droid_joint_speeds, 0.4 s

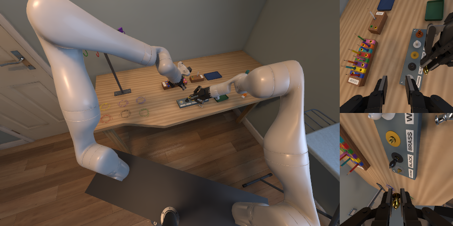R joints 28 52 26 83 -83 67 -17, 624 34 105, 7 77 -64, -80 -34 -50, 13. L joints 0 26 -29 103 43 23 -15, 620 123 200, 57 -18 -80, -61 -74 -26, 31. Camera 14 21 717, 57 17 -81, 29 -96 0

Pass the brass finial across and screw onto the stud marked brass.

[-0.27, 0.12, -0.22, 0.06, -0.31, 0.22, -0.14, 1.00, 0.32, 0.03, 0.30, -0.04, -0.13, -0.10, -0.71, 0.64]
